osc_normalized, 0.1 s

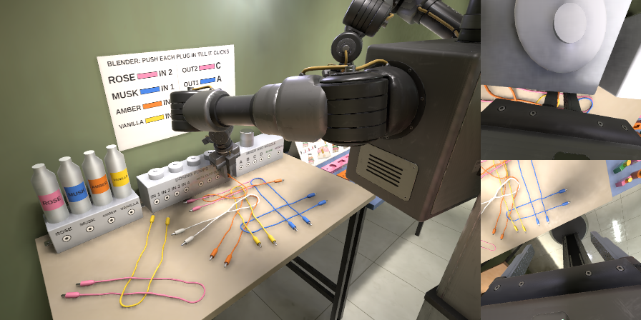R 312 35 313, 0 0 -100, 0 -100 0, 110. L 639 239 48, 20 -16 -97, 22 -95 20, 12. Camera -246 603 590, 81 -38 -45, -44 -90 -2

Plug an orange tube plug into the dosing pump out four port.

[0.000, 0.000, 0.000, 0.000, 0.000, 0.000, -1.00, 0.000, 0.000, 0.000, 0.000, 0.000, 0.000, 1.00]
